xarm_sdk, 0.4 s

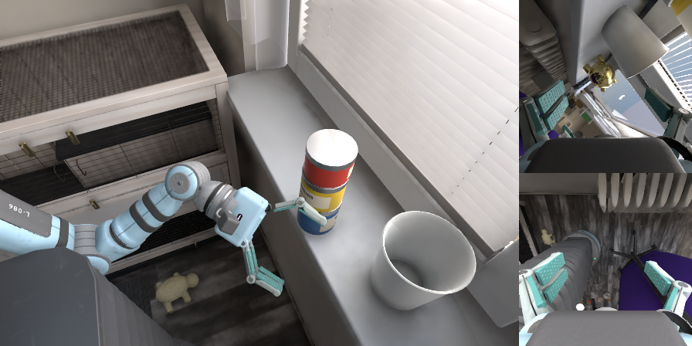R 337 -321 1126, 0 0 -100, 0 -100 0, 120. L 495 17 1081, 59 -76 -27, 72 34 61, 120. Camera 364 -165 1577, 20 59 -78, 93 -37 -3
right.set_servo_cartesian([337.0, -321.2, 1126.4, -179.9, 0.0, 0.0])
right.set_gripper_position(850)
left.set_servo_cartesian([495.1, 17.2, 1081.4, 114.1, 47.8, 56.4])
left.set_gripper_position(850)

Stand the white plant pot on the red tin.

right.set_servo_cartesian([336.8, -320.9, 1126.5, -179.9, 0.0, 0.0])
left.set_servo_cartesian([516.2, 0.8, 1076.6, 113.6, 65.1, 61.1])
